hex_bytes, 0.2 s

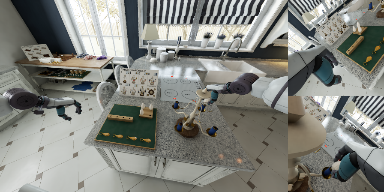R 455 469 518, 2 100 4, -11 -3 99, 31, tips 21 33 152, 30 84 154, 6 85 154. L -462 497 408, 0 100 0, -47 0 -89, 40, tips 22 -28 153, 30 -89 155, 6 -88 155. Base. Head 13 40. Camera 696, 0 64 77, 100 0 0

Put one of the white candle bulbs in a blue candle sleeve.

803803800800800800A0C8007D680980082C801800802801800800800800800800A8F800800800800800800800800800800800800800800
